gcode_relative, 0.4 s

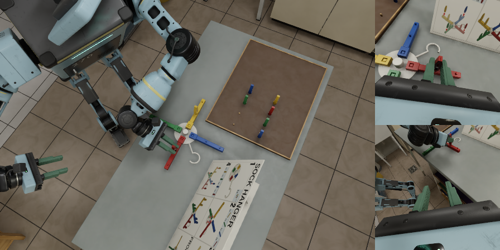R 456 -314 171, 11 81 -58, 99 -13 0, 37. L 606 24 51, 76 34 -55, 42 -91 2, 14. Base. Camera 919 -109 1058, -33 21 -92, 61 79 -4

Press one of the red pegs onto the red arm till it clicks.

T2 G91 G1 X-1.1 Y-0.8 Z12.5 A0.0 B0.0 C0.0 S0.3
